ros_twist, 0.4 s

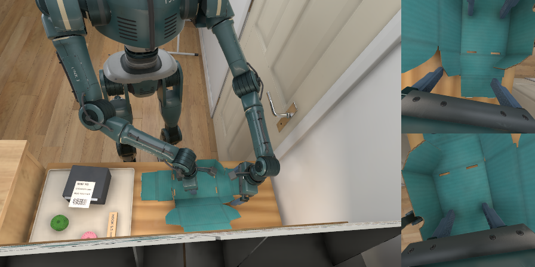R 493 64 17, 7 25 -97, 97 -25 0, 64. L 567 203 40, -9 -22 -97, -91 41 -1, 110. Base. Camera 763 -158 875, -46 32 -83, 36 92 16

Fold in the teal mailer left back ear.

right_twist: {linear: {x: 0.000, y: 0.000, z: 0.000}, angular: {x: 0.00, y: 0.00, z: 0.00}}
right_gripper: {position: 0.064}
left_twist: {linear: {x: -0.100, y: -0.011, z: 0.003}, angular: {x: 0.28, y: -0.12, z: 0.12}}
left_gripper: {position: 0.110}
cmd_vel: {linear: {x: 0.000, y: 0.000}, angular: {z: 0.000}}
